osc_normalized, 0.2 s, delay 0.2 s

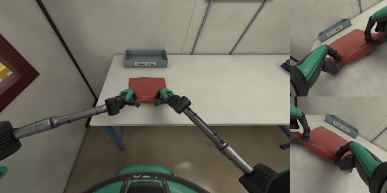R 513 -84 830, 25 25 -93, 96 8 28, 6, tips 16 37 123, 23 57 125, 7 59 124, -10 43 56, -22 42 51. L 507 66 830, 26 -25 -93, -95 8 -29, 3, tips 16 -38 123, 23 -55 125, 7 -57 125, -10 -43 56, -22 -42 51. Base. Head 0 46. Camera 114 0 1340, 64 0 -77, 0 -100 0

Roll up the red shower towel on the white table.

[0.031, 0.001, 0.044, 0.004, 0.138, -0.002, 1.00, 0.000, 0.000, 0.000, 0.000, 0.000, 0.000, 0.000, 0.000, 0.000, 0.000, 0.000, 0.000, 0.000, 0.000, 0.000, 0.033, 0.001, 0.044, -0.004, 0.137, 0.007, 1.00, 0.000, 0.000, 0.000, 0.000, 0.000, 0.000, 0.000, 0.000, 0.000, 0.000, 0.000, 0.000, 0.000, 0.000, 0.000, 0.000, 0.000, 0.000, 0.000, 0.000]
